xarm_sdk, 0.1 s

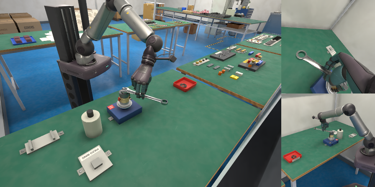R 584 -186 151, -2 -4 -100, 4 -100 4, 14, tips 15 31 124, 24 60 125, 6 60 125, -10 43 56, -22 42 51. Base. Camera 810 -679 542, -35 74 -58, 89 46 4
arm.set_servo_cartesian([583.7, -185.8, 150.8, 177.5, 1.5, 2.0])
arm.set_gripper_position(125)
arm.move_thumb(15.2, 31.1, 124.4)
arm.move_index(23.8, 60.0, 125.3)
arm.move_middle(5.9, 60.4, 125.4)
arm.move_ring(-10.1, 42.6, 55.9)
arm.move_little(-22.1, 42.0, 51.1)
base.move(0.0, 0.0, 0.0)

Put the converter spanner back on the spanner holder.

arm.set_servo_cartesian([584.5, -190.0, 151.2, 177.4, 1.5, 0.0])
arm.set_gripper_position(4)
arm.move_thumb(20.9, 59.1, 113.4)
arm.move_index(21.5, 47.4, 120.5)
arm.move_middle(5.4, 48.3, 120.0)
arm.move_ring(-10.5, 42.1, 56.4)
arm.move_little(-21.7, 42.1, 51.2)
base.move(0.1, -0.1, 0.0)
